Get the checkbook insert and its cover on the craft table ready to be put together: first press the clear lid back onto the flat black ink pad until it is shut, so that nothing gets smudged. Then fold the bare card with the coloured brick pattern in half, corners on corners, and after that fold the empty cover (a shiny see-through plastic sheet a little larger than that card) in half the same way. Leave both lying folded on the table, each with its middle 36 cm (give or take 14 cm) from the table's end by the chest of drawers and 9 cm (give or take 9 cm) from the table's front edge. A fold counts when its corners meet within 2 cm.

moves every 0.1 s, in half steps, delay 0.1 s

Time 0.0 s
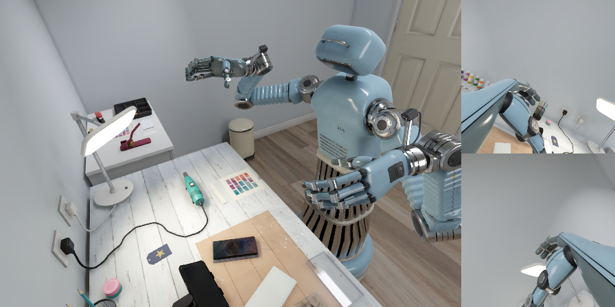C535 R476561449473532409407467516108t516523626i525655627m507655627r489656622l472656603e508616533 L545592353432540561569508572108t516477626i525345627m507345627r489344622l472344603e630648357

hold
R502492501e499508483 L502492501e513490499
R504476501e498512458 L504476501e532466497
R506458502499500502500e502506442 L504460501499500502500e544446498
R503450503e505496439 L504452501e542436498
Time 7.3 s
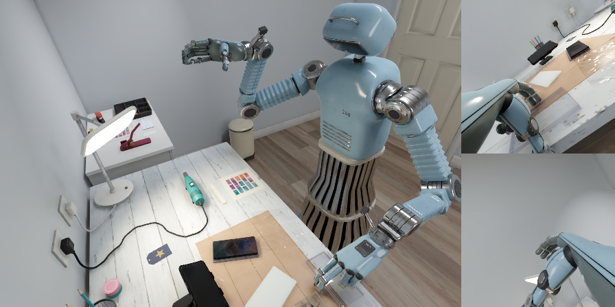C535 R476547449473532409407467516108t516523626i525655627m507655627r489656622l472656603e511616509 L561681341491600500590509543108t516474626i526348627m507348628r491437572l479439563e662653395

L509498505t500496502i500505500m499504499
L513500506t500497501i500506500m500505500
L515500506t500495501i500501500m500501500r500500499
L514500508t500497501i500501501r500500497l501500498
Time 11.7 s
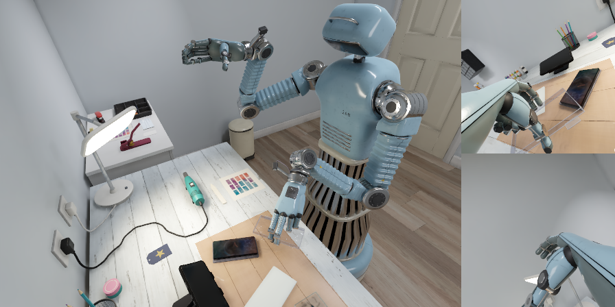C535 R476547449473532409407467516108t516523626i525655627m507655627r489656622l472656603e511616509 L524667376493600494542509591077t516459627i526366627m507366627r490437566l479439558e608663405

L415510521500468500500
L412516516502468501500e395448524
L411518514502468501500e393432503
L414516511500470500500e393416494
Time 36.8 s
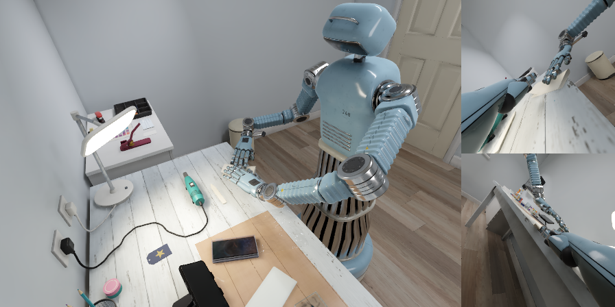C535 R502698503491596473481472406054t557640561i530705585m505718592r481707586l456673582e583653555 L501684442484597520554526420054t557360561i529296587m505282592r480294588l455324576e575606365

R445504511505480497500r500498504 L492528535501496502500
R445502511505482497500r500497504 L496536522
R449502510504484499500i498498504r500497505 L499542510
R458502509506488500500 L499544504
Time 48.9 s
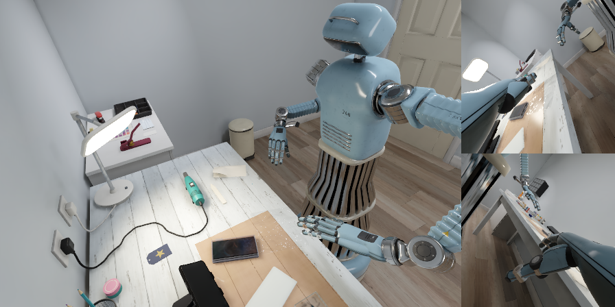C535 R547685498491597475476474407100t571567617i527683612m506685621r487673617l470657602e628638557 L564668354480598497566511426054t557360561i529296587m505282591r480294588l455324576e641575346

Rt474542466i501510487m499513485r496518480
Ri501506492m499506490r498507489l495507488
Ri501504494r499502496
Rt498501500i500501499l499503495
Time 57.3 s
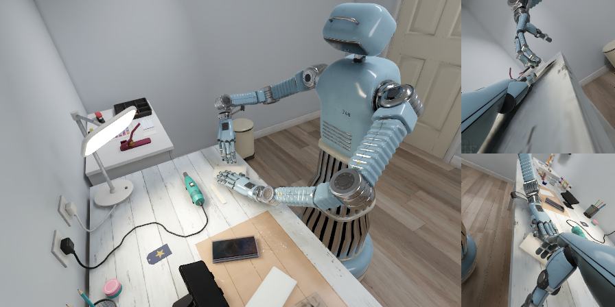C535 R490669500515596524493525403108t517523626i525656627m507656628r489656622l472656603e543627563 L494698451479596519564529429054t557360561i530296587m504282591r480294588l455324576e576627376

Ri500499501
Li499501502
hold
L501504498
L501496498i499502502m500502505
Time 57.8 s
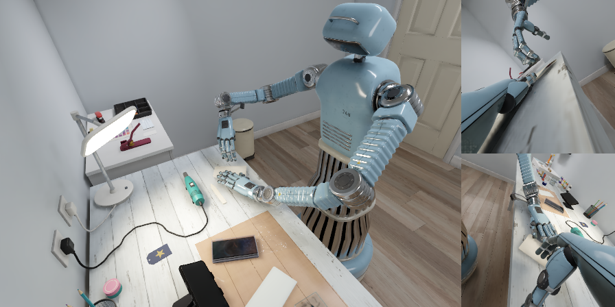C535 R490668500515596525494526404108t517523626i525655628m507656627r489656622l472656603e543626563 L494698451479596519564528429054t557360561i530295587m504282591r480294588l455324576e576627376

L501486496
L501472496
L500460494i500499499m500501501
L499456487i500499498m500499497
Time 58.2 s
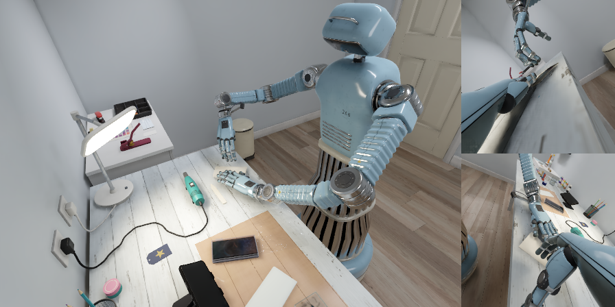C535 R489668500515596525493526404108t517523626i525655628m507656627r489656622l472656603e543626563 L494695451480596518565527429052t557360561i529298589m504284596r480294588l455324576e576624374

L501458488i500499498m500498496
L501468490m500498496
L500478494
hold
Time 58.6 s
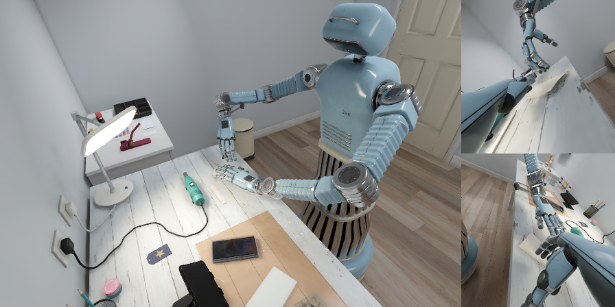C535 R489668500515596524493526404108t517523626i525655628m507656627r489656622l472656603e543626563 L494686448480596518565526429054t557360561i529296587m504283592r480294588l455324576e575617370

hold
hold
R511496499 L507498490
R523494498498500501500 L516498480
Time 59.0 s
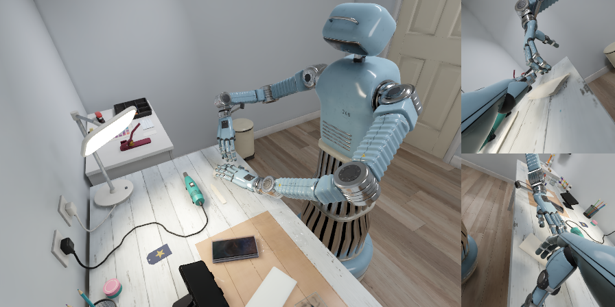C535 R489668500515596525493526404108t517523626i525655628m507656627r489656622l472656603e543626563 L494685448480596518565526429054t557360561i529296587m504282592r480294588l455324576e575616369

R542496498495502503500 L529498463498500501500
R559502498493504504500 L539496451496500501500
R575510499486504506500 L548494435496498499500
R587520500481506507500 L556496427496500499500
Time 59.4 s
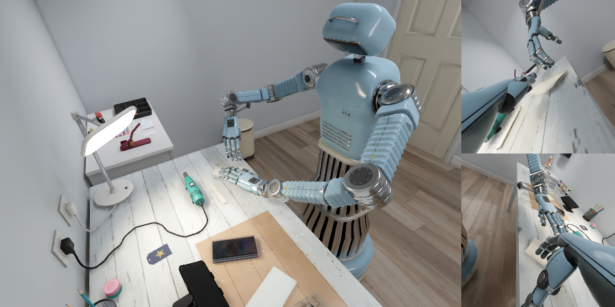C535 R498667499513597521491522403108t517523626i525655628m507656627r489656622l472656603e551627568 L499685440480597516565526428054t557360561i529296587m504282592r480294588l455324576e581614363

R593528502478508510500e629540522 L559496423496500499500
R593534502476508512500 L560496421494500498500
R593536502474508511500 L560496421494500498500
R593536504474508509500 L558496421494500498500
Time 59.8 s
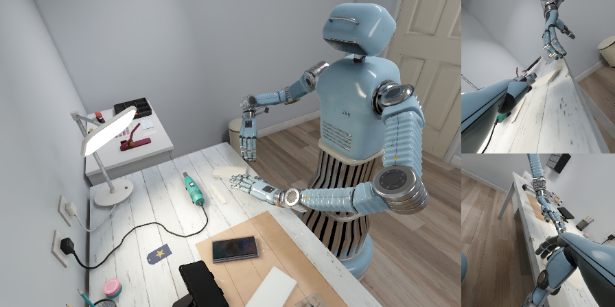C535 R517673499506600504485505401108t517523626i525655628m507656627r489656622l472656603e578635573 L512683424480597513565523428054t557360561i529296587m504282592r480294588l455324576e594608353

R591536503476508510500 L557496423494500498500
R589534502476508512500 L557496423494500498500
R580532502478508510500 L560496421494500498500
R568528501483506508500 L560496421496500499500
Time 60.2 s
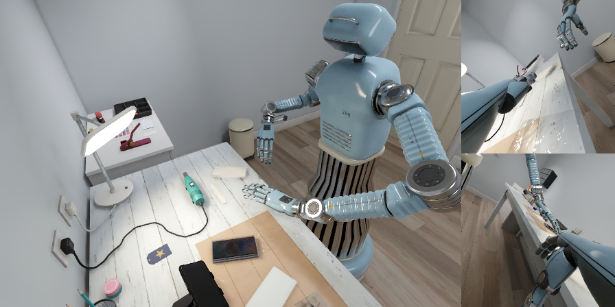C535 R536680499496599485479485403108t517523626i525655628m507656627r489656622l472656603e611638568 L524682407480598508566520427054t557360561i529296587m504282592r480294588l455324576e608600347

R548520499488504505500 L558496421496500499500
R529512500493502502500 L558498421494500498500
R515506500 L558498421494500498500
L558496421494500498500
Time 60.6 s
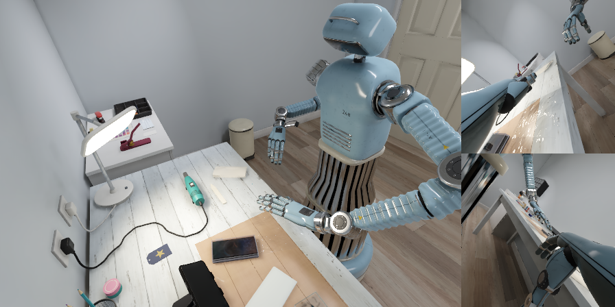C535 R547685498491597476476474407108t517523626i525655628m507656627r489656622l472656603e627636560 L537681390479598505565518427054t557360561i529296587m504282592r480294588l455324576e620592344

L558496421494500498500
R500500500500500500500 L557496423494498498500
L557498423494498498500
L557498423494500498500
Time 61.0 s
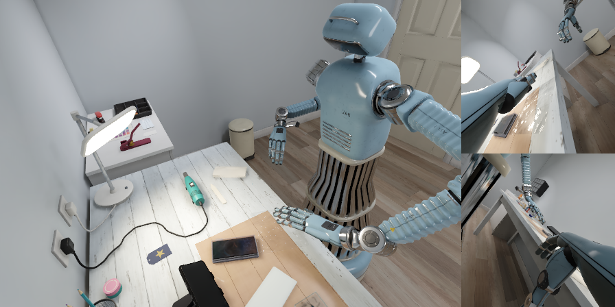C535 R548685498491597475476474406108t517523626i525655628m507656627r489656622l472656603e627636560 L550680372479598501566515426054t557360561i529296587m504282592r480294588l455324576e631586344

L551496429494500498500
L544498442
L531498457
L518500474498500499500
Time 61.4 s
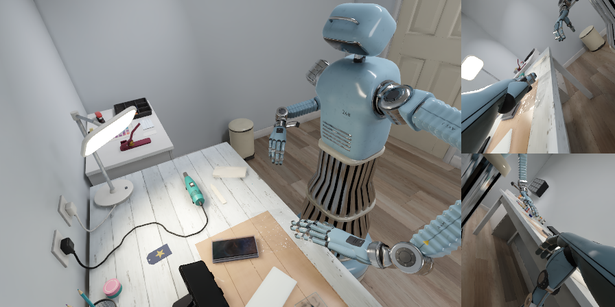C535 R548685498491596475476474407108t517523626i525655628m507656627r489656622l472656603e627636560 L561679357479598498566512426054t557360561i529296587m504282591r480294588l455324576e637583345

L508500488
hold
hold
hold
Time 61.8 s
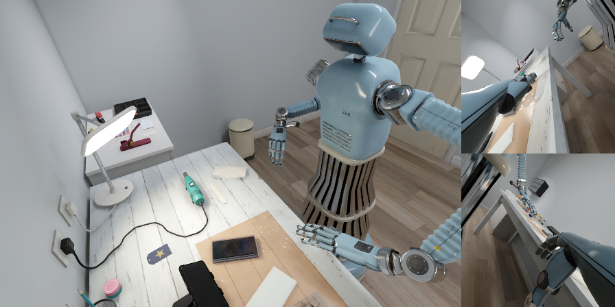C535 R548685498491597475476474406108t517523626i525655628m507656627r489656622l472656603e627636560 L564679354479598497566512426054t557360561i529296587m504282592r480294588l455324576e638583345

Rt504503501i500504498
Rt533525501i501517492m500511499r499504499
Rt558556485i502531481m499534491r498514495l496504496
Rt556581459i503538470m499548480r495534484l492508492
Rt516587439i503530470m498541475r493542471l487514483
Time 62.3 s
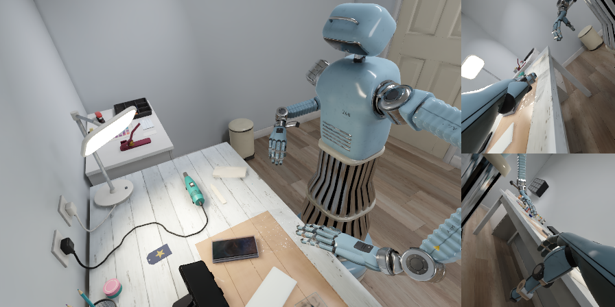C535 R548685498491597476476474406108t551547627i526673619m506671626r488662621l472656602e627636560 L564679354480598497566512426054t557360561i529296587m504282592r480294588l455324576e638583345

Rt484565448m499523479r494528477l487517478
Rt474535472i501507489m499510487r497512485l491511484
Rm500507489r499505492l496506490
Rl498503495
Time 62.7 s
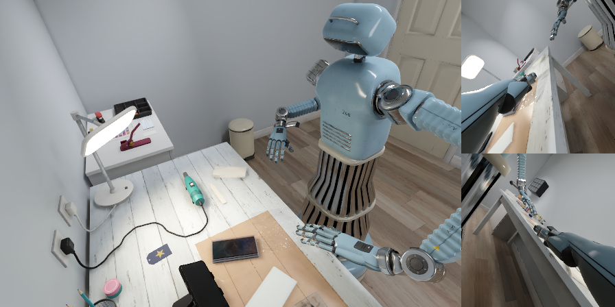C535 R548685498491597475476474407054t565637563i529703589m505713599r481702594l458672584e627636560 L564679354479598497566512426054t557360561i529296587m504282592r480294588l455324576e638583345

R500504500t497501499m500503496l499501497 L500510500
R498514499t498501499l499503493 L500526500
R497526497t498501500l499502495 L499544502
R497540495 L501556502
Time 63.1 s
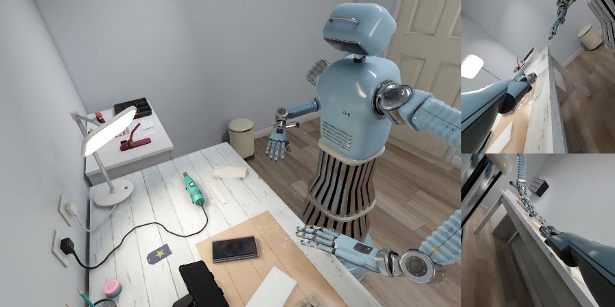C535 R547686498491596475476474406054t558640561i529704587m505718591r481706588l456673581e627637560 L564682354480598497566512426054t557360561i529296587m504282592r480294588l455324576e637585345

R498548493 L499552502
R496550493t501500500 L499538502498498499500
R496548493 L498522506498500499500
R495548495t499500500 L495510509498502499500
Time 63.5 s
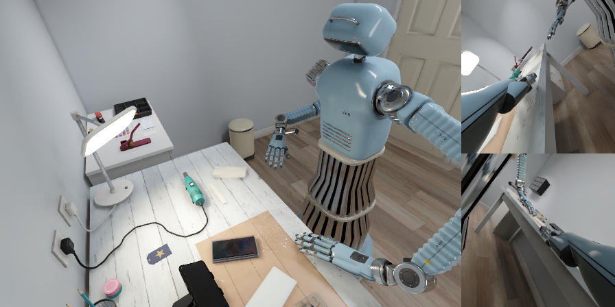C535 R547696497491596475476474407054t558640561i529704587m505718592r481706588l455675577e625641557 L564692354480598497566511426054t557360561i529296587m504282592r480294588l455324576e633593345

R497542495t497501500 L489506524500506500500
R497532495 L480504542500512500500i501500502e478502498
R499520498500500500500t496502499 L473502552499516498500i501501502e471500498
Rt500500499 L470500556499516498500m501501502e473502499
